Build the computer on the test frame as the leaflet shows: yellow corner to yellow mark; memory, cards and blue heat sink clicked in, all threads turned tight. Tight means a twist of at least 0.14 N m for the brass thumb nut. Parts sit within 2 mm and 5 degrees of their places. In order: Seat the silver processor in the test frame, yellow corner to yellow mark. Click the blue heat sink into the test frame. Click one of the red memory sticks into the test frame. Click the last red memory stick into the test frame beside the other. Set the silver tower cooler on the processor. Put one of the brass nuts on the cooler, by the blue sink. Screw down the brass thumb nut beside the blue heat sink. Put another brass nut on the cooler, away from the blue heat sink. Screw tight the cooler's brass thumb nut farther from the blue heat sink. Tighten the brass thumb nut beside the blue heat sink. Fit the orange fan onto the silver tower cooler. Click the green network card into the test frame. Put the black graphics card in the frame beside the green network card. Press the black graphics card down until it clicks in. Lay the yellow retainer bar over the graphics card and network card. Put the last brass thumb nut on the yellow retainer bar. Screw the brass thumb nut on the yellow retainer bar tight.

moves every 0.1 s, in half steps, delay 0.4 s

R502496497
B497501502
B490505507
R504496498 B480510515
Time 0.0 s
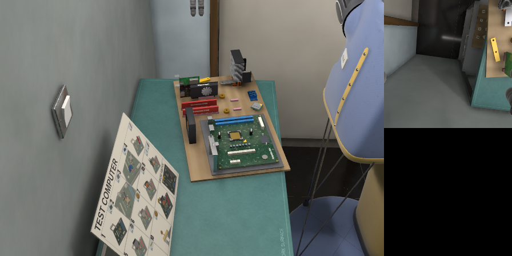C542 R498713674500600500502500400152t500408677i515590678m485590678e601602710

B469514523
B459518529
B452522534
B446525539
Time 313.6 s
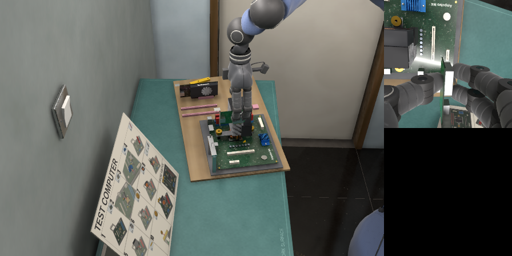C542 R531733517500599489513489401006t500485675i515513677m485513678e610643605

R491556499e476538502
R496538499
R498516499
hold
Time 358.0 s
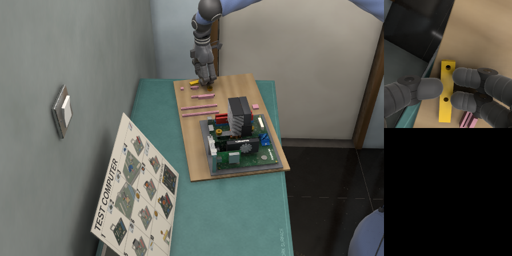C542 R503781634500600499540500408009t500483658i515514660m485514660e610671659

R498448479500492500500
R490440449502484501500
R483450421503476500500
R479464406501472498500
R478474400500470500500e470490419
R479478403499470502500e473492421
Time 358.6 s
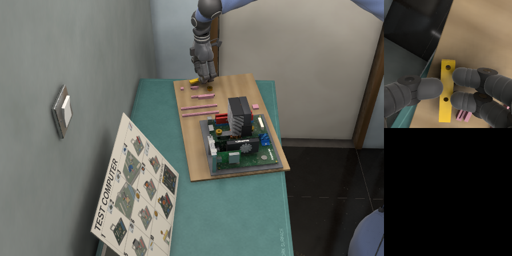C542 R503776632500600499543499410009t500483659i515514660m485514660e610669657

R480476402499468502500
R479476403500468500500
R478478400500470500500
R481478400499470502500
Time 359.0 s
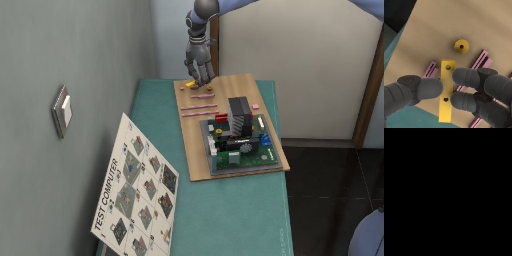C542 R498768611500600500562500422009t500483659i515514660m485514660e605663638

R487478402499468502500
R499476403500468500500
R508476400500468500500
R519476402499470502500e502482442
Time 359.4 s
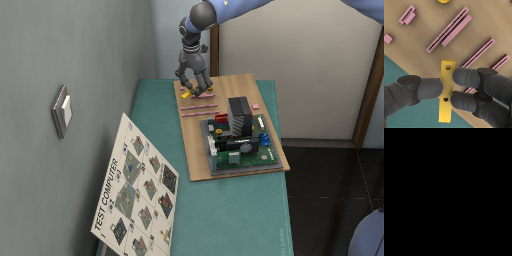C542 R493764590500600500578500438009t500483659i515514660m485514660e600662620

R527478404499470502500
R533478406499468502500
R536478405500468500500
R536478405500470500500
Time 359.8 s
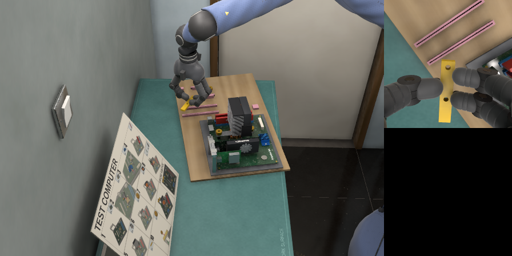C542 R492760569500600500591500458009t500483659i515514660m485514660e600659606

R537480404498470499500
R536478405498470499500
R535478410498470499500
R532484417500472500500
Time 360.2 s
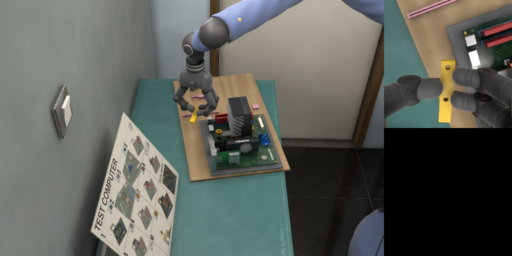C542 R499756549500600500598500480009t500483659i515514660m485514660e603653596

R526492430500476500500
R519504450498484499500
R511510471498492499500
R505508489
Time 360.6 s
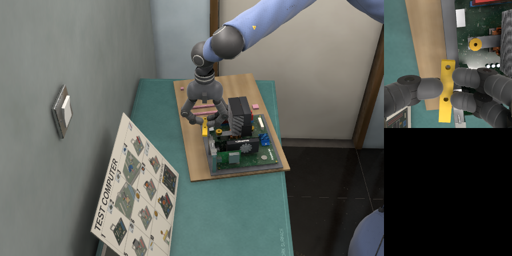C542 R506752532500600499600500500009t500483659i515514660m485514660e605650589

hold
R503496500499500502500
hold
hold
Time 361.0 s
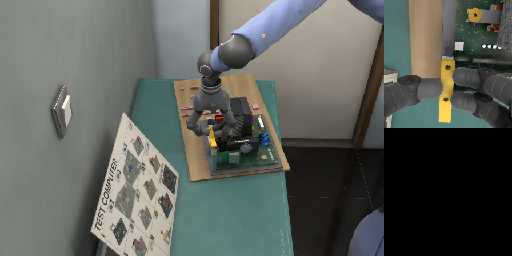C542 R510753521501600499599499513009t500483659i515514660m485514660e606650582

R502500497
R501502498503500500500
R501506498504500498500
R500508497e487520483
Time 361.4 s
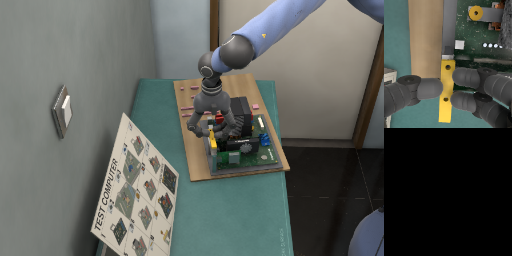C542 R510753521500600499599500513009t500483659i515514660m485514660e606650583

R501508498e485522497
R502510501e487520501
R503510500e488518499
R502510497e490516497
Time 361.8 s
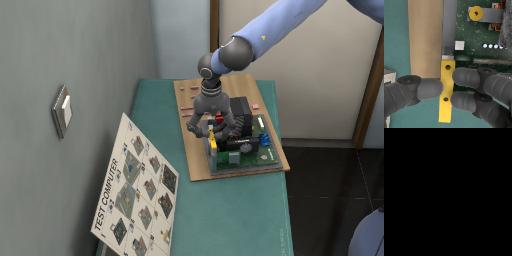C542 R510754521501600500599499513009t500483659i515514660m485514660e605651581

R502510497e490514497
R503510500e492512497
R503506500e492512497
hold
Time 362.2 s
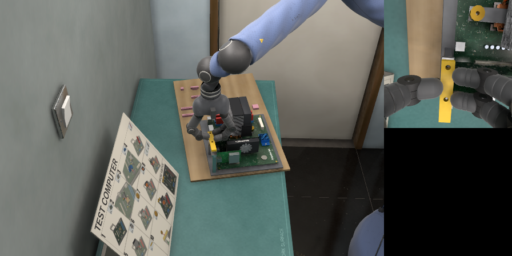C542 R509757521501600500599499513009t500483659i515514660m485514660e603653583

R501498498
hold
hold
hold
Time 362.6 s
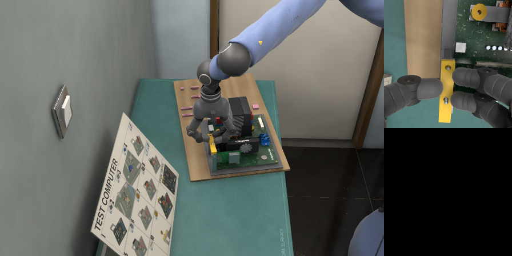C542 R510759521501600501599499513009t500483659i515514660m485514660e603654583

hold
hold
Rt500505498i500496498m500496499
Rt500501500i500499500m500499500
Rt500499500i500501500m500501500
Rt500497500i500503500m500503500
Rt500496500i500505500m500505500
hold
Rt500499500
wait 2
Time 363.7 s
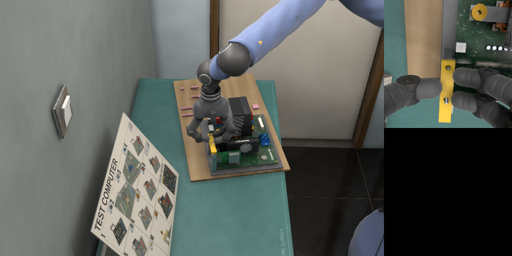C542 R509759521501600500599499513012t500481659i515515660m485515660e603654583

hold
R502484497
R501470498
R501468498
R502478497
R502488497
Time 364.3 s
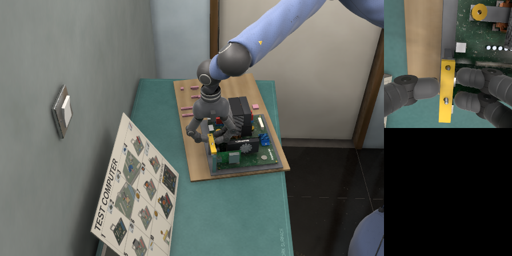C542 R509759521501600500599499513017t500479659i515519661m485519660e603654583

hold
hold
hold
Rt500498503i500503503m500503503
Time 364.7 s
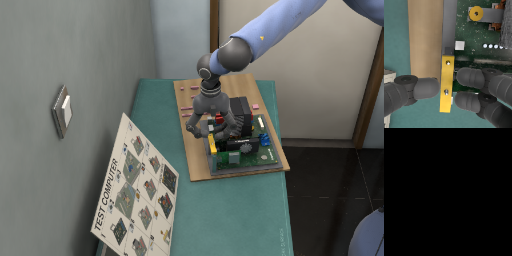C542 R509754521501600500599499513017t500479659i515519661m485519660e604652582

Rt500483514i500518513m500518513
Rt500457521i500544520m500544520
Rt500444516i500558515m500558515
Rt500450504i500552504m500552504
Rt500467497
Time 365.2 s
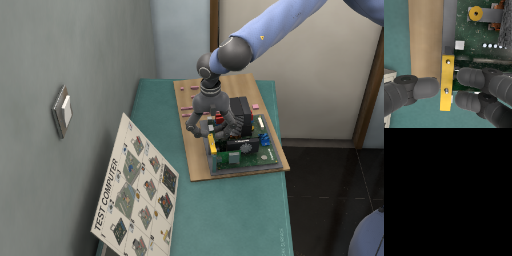C542 R509753521501600500599499513026t500475664i515524665m485524665e604652581

Rt500484496i500514497m500514497
hold
hold
R501472498t500508500i500491500m500491500
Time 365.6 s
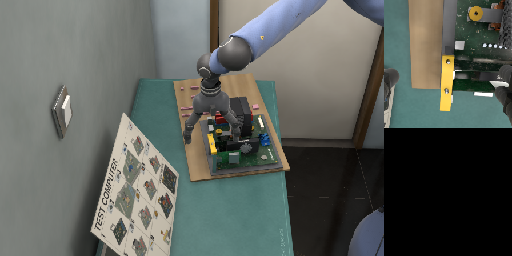C542 R509753521501600500599499513141t500419679i515582680m485582680e604652582

R502444501t500512500i500488500m500488500
R498420513t500512500i500489500m500489500
R492416531t500509499i500490499m500489499
R478444561t500507500i500489500m500489500
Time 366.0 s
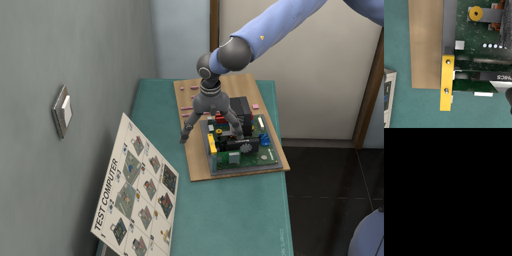C542 R509753521501600500599499513152t500409677i515590678m485590678e604652582

R471482585t500506500i500489500m500489500
R466514599t500506500i500488500m500488500
R466528599t500507500i500489500m500488500
R468534595t500507500i500489500m500488500
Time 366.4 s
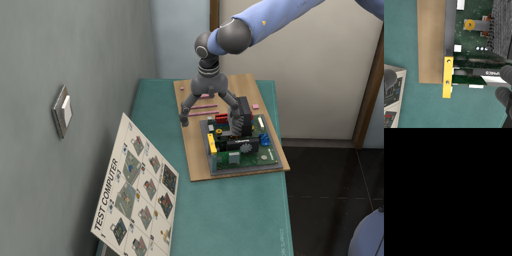C542 R508737526501600500599499513128t500423677i515574678m485573678e609646579

R469532594t500508500i500488500m500488500
R475534596t500509500i500488500m500488500e473536547
R481536598t500509500i500488500m500488500e475536556
R495536600500500500500t500509500i500488500m500488500
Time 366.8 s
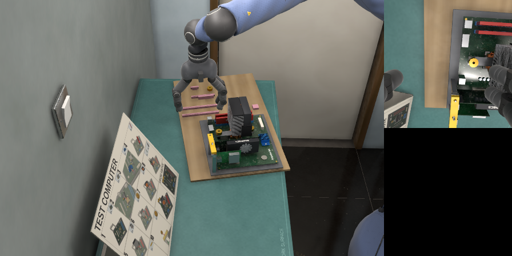C542 R500741547502600500599498513106t500431677i515560678m485559678e607647587

R507534599t500509500i500488500m500488500
R521534597t500509500i500488500m500488500e497520589
R530534595t500511500i500488500m500488500e499520593
R534534596501500498500t500512500i500487500m500488500e509516593
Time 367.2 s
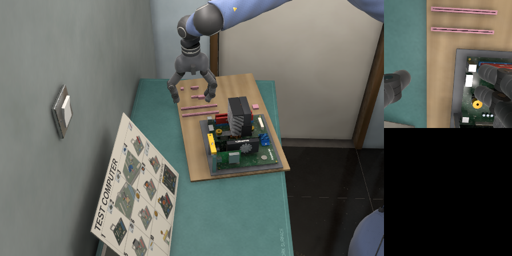C542 R495750571502600500599498513079t500443677i515544678m485543678e603653603

R535532595t500512500i500493500m500495500e515510585
R537532593t500512500i500494500m500495500
R535532592t500513500i500496500m500496500e517522586
R530530581t500513500e510534581
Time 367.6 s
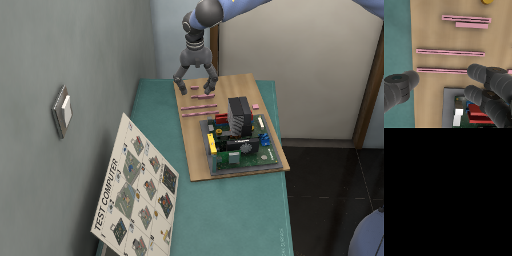C542 R499757589502600500599498513056t500453677i515532678m485531678e605654620

R526528566t500503499i500496499m500496499
R518522543t500503500i500499500m500499500
R512516524t500503500
R507508507i500501500
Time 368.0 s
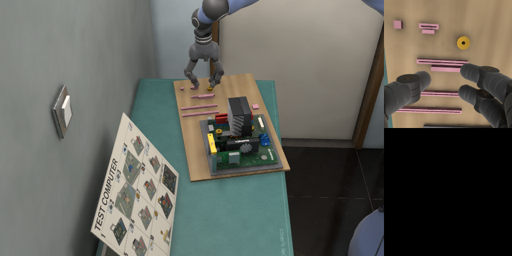C542 R507765611502600500599498513030t500471677i515524678m485524678e611657644

R503502502
hold
hold
hold
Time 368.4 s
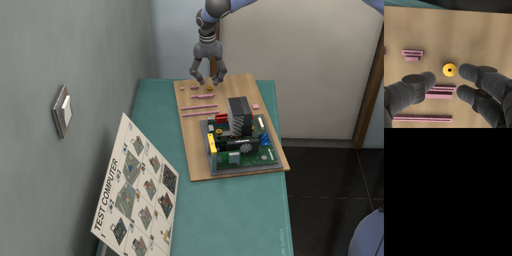C542 R509769618502600500599498513026t500474677i515523678m485523678e612659650

hold
R502496497
R502494497
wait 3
R501518498500498500500
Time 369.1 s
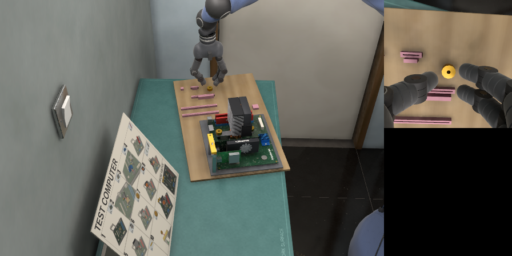C542 R509769618502600500599498513025t500476677i515523678m485523678e612659650

R503538500
R503542500
R501530498
R502514497
hold
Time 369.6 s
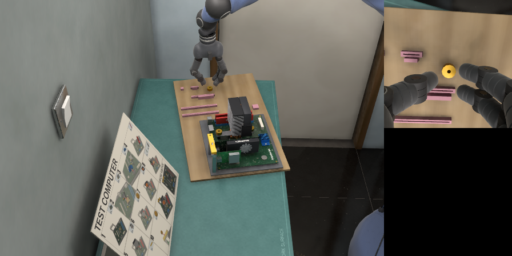C542 R509772618502600500599498514025t500476677i515523678m485523678e611662651

Rt500499500
hold
Rt500504500i500496500m500496500
Ri500495500m500495500
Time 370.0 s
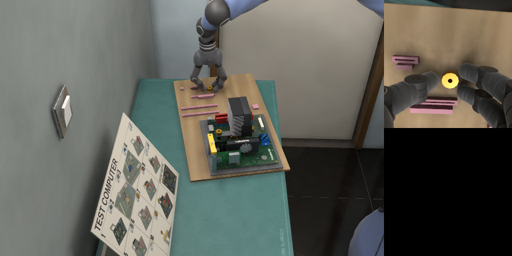C542 R509777618502600500599498514024t500476677i515523678m485523678e611664652

Rt500504500i500495500m500495500
Rt500505500i500495500m500495500
Rt500505500i500495500m500495500
Rt500505500i500495500m500495500
Rt500505500i500495500m500495500
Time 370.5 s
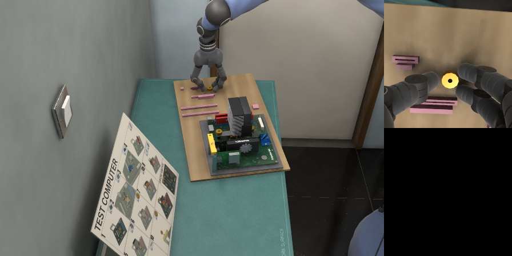C542 R509777618502600500599498514020t500477677i515520678m485520678e611664652

Rt500500499i500500499m500494500
Rt500503499i500498499m500498499
Rt500507497i500495498m500496498
Rt500511496i500492497m500495497
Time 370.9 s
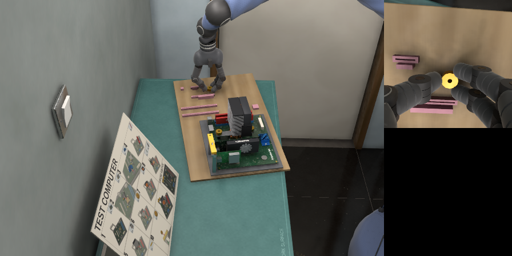C542 R509777618502600500599498514012t500481677i515516678m485515678e611664652

Rt500511496m500494497
hold
hold
hold
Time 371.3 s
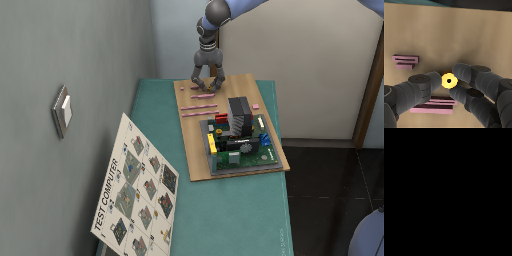C542 R509777618502600500599498514009t500481676i515514678m485513678e611664652

hold
R501476491
R496452478
R484440444
R475446415
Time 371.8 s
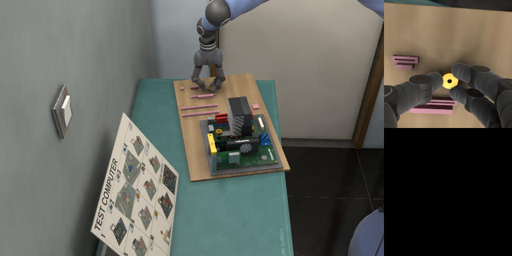C542 R509777618502600500599498514008t500482676i515514678m485513678e611664652

R468458398
R466468394e462504399
R466474394e464506395
R467474395500500500500
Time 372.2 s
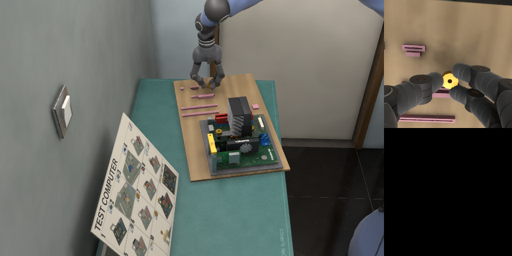C542 R507769610502600500599498514008t500483676i515514678m485513678e608660643

R470472395
R475472391
R488472390
R503472389
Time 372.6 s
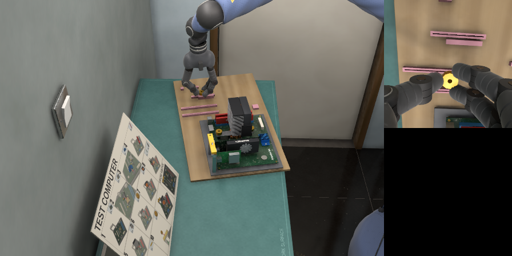C542 R500763591503600500599497514008t500483676i515514678m485513678e603659627

R517472391
R526472393
R533472393e512480432
R537474394e515478432
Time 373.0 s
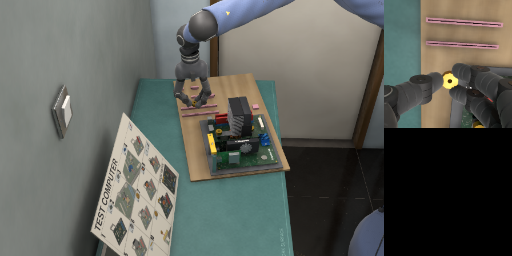C542 R495757565503600500599497514008t500483676i515514678m485513678e598661602

R539472395e511488434
R536474398498500499500e506498437
R532482407
R528490419
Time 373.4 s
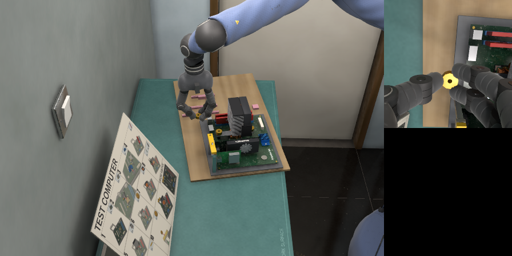C542 R500752543503600501599497514008t500483676i515514678m485513678e601656588

R520502445
R513508468
R507508487
hold
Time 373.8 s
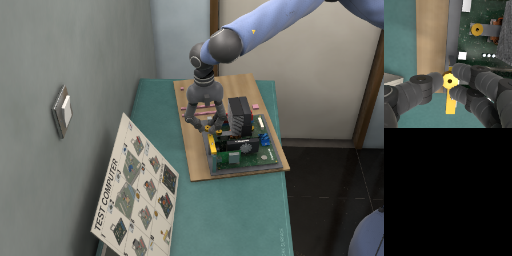C542 R506748524503600500599497514008t500483676i515514678m485513678e603654579

R503498500
hold
hold
hold
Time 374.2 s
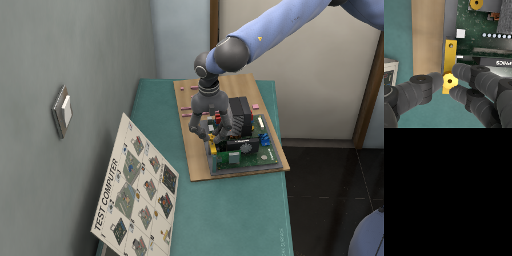C542 R509749516503600500599497514008t500483676i515514678m485513678e603656576

R503498500
hold
R503498500
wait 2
R501500498
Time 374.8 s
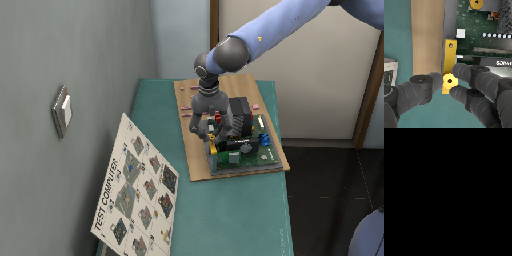C542 R509749516503600500599497514008t500483676i515514678m485513678e603655576

R502506497
R504508495
R502510497
R504508498
R503506500
R501502498t500508497m500493497
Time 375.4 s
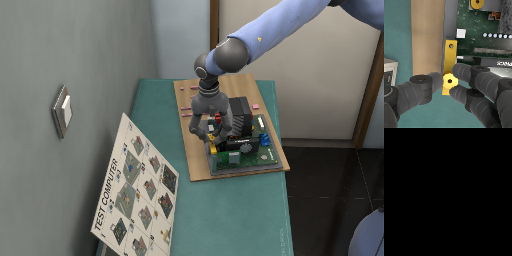C542 R509751516503600500599497514008t500483676i515514678m485513678e602656576

hold
R503500500
hold
hold
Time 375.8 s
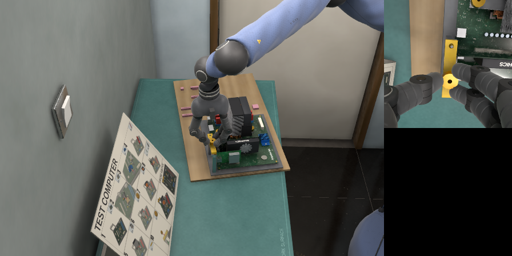C542 R509752516503600500599497514008t500483676i515514678m485513678e602657577

Rt500506498i500495498m500496498
Rt500501500i500499500m500499500
Rt500499500i500501500m500501500
Rt500498500i500502500m500502500
Rt500497500i500504500m500504500
Rt500495500i500507500m500507500
R501498498t500491500i500510500m500512500
Rt500494500i500507500m500509500
Rt500497500
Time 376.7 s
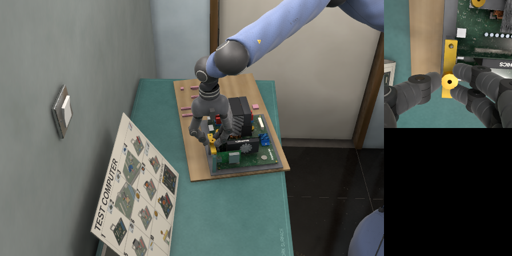C542 R509753516503600500599497514013t500480676i515516678m485515678e602657577

hold
Ri500501500
hold
hold
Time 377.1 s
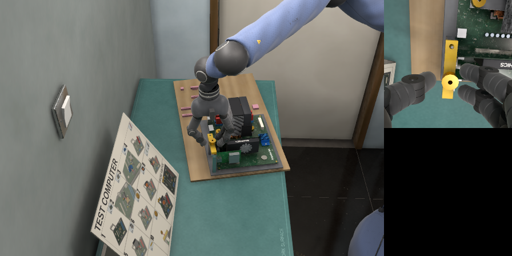C542 R509753516503600500599497514030t500473677i515525678m485526678e601657577

R508496506500500503500t500494500i500507500m500506500
R513496512t500488500i500512500m500512500
R518496516500500503500
R518498513499500504500
R515498511
R510498507
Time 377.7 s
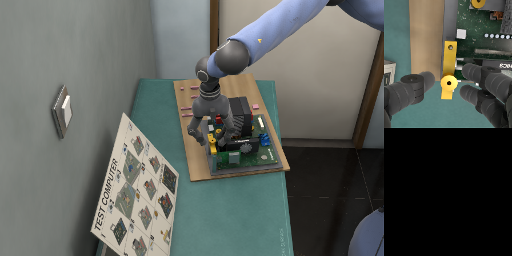C542 R510752517502600500599498514036t500470677i515528678m485528678e602657578

hold
R504498498502500501500
hold
hold
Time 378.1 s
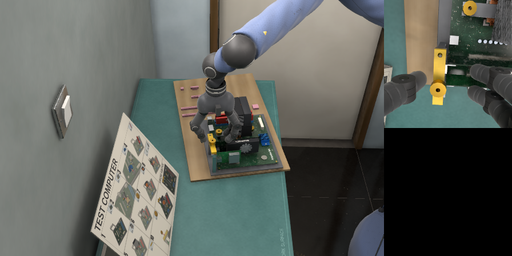C542 R513752520500600500599500514054t500461677i515537678m485538678e602654587

R507498470
R514498446
R532498449500500500500
R541496478
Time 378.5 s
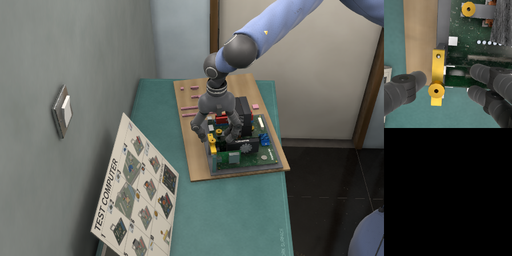C542 R513752520500600500599500514054t500461677i515537678m485538678e603653587

R514496515
R482498542
R486500557
R506500561t500505499
